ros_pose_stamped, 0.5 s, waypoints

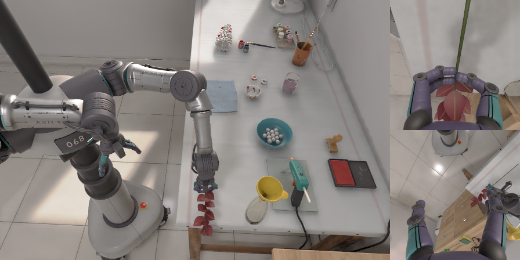R 273 38 323, 0 0 -100, 0 100 0, 83, tips 0 -50 96, 8 49 97, -8 49 97. L 382 229 42, 6 -4 -100, 70 72 1, 0, tips 0 6 84, 8 -4 85, -8 -4 85. Camera 629 -45 869, -44 41 -80, 67 74 0
right_pose: {position: {x: 0.2734, y: 0.0375, z: 0.3226}, orientation: {x: -0.001, y: 1.000, z: 0.000, w: 0.001}}
right_gripper: {position: 0.0832}
right_thumb: {thumb_x: 0.0000, thumb_y: -0.0498, thumb_z: 0.0961}
right_index: {index_x: 0.0076, index_y: 0.0490, index_z: 0.0969}
right_middle: {middle_x: -0.0076, middle_y: 0.0490, middle_z: 0.0969}
left_pose: {position: {x: 0.3822, y: 0.2292, z: 0.0424}, orientation: {x: 0.375, y: 0.926, z: -0.006, w: 0.032}}
left_gripper: {position: 0.0000}
left_thumb: {thumb_x: 0.0000, thumb_y: 0.0064, thumb_z: 0.0843}
left_index: {index_x: 0.0076, index_y: -0.0040, index_z: 0.0849}
left_middle: {middle_x: -0.0076, middle_y: -0.0042, middle_z: 0.0850}

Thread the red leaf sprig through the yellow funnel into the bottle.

right_pose: {position: {x: 0.2732, y: 0.0377, z: 0.3227}, orientation: {x: -0.001, y: 1.000, z: 0.000, w: 0.001}}
left_pose: {position: {x: 0.4099, y: 0.2404, z: 0.1272}, orientation: {x: 0.332, y: 0.924, z: -0.030, w: 0.188}}
left_thumb: {thumb_x: 0.0000, thumb_y: -0.0066, thumb_z: 0.0723}
left_index: {index_x: 0.0076, index_y: 0.0070, index_z: 0.0769}
left_middle: {middle_x: -0.0076, middle_y: 0.0078, middle_z: 0.0760}
